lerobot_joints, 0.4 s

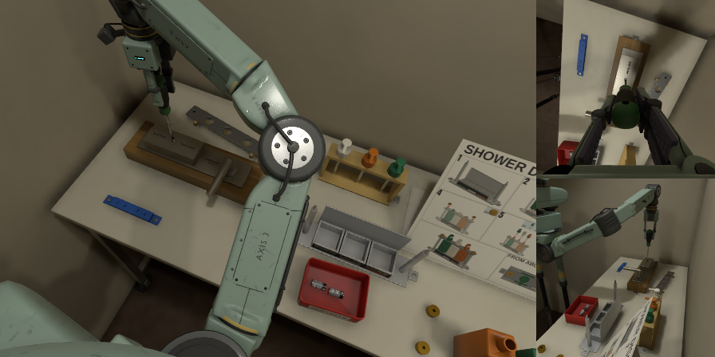R joints -7 116 -79 72 -67 107 -30, 602 408 255, 0 0 -100, 90 43 0, 31. Torso joints 617. Base. Camera 253 -38 797, 47 23 -85, 54 -84 7
{"j1.pos": -6.8, "j2.pos": 116.3, "j3.pos": -79.2, "j4.pos": 72.1, "j5.pos": -67.4, "j6.pos": 107.2, "j7.pos": -30.4, "grip.pos": 26, "t1.pos": 617.3, "forward.pos": 0.0, "left.pos": 0.0, "turn_left.pos": 0.0}

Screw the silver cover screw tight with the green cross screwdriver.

{"j1.pos": -6.1, "j2.pos": 118.8, "j3.pos": -82.9, "j4.pos": 72.7, "j5.pos": -64.0, "j6.pos": 104.3, "j7.pos": 19.4, "grip.pos": 18, "t1.pos": 619.1, "forward.pos": 0.0, "left.pos": 0.0, "turn_left.pos": 0.0}
